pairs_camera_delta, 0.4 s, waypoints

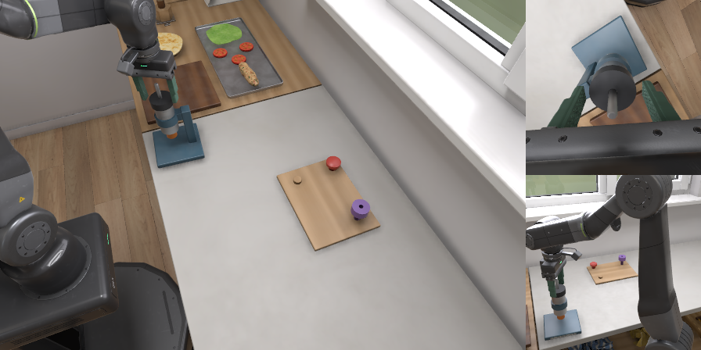R -262 -201 908, 2 61 79, -99 -11 11, 70. Base. Camera 792, -2 -61 -79

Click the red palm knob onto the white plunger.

position x=+13 y=-36 z=-53 rotation rx=-0.2 ry=-5.7 rz=-7.5 grip=-6 | base forward=+0 left=+0 turn_left=+0.0
